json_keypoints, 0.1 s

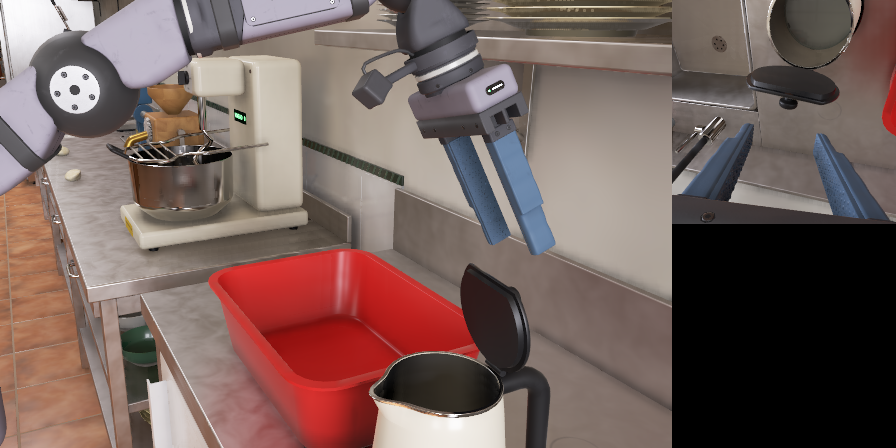R 325 -581 356, 8 -42 -90, 80 57 -20, 66. Camera -309 -596 561, 91 29 -31, 31 -95 0
{"arm": {"points": [315.4, -529.9, 464.0, 291.0, -605.3, 364.3, 359.2, -556.3, 347.3]}}

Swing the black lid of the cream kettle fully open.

{"arm": {"points": [314.0, -515.9, 501.8, 295.5, -600.8, 408.7, 364.0, -552.5, 390.5]}}
